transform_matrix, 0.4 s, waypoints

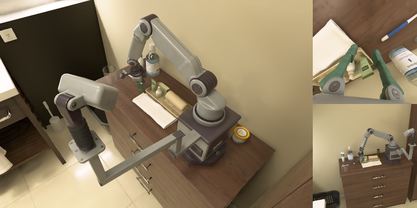R 461 -3 68, 12 -27 -96, 68 -68 28, 39. Camera -271 493 832, 53 -44 -73, -64 -77 0
matrix: 0.728 0.675 0.118 0.461 0.678 -0.684 -0.271 -0.003 -0.102 0.277 -0.955 0.068; gripper: 0.039

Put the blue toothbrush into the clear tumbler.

matrix: 0.911 0.349 0.220 0.555 0.377 -0.921 -0.097 -0.024 0.168 0.171 -0.971 0.057; gripper: 0.036
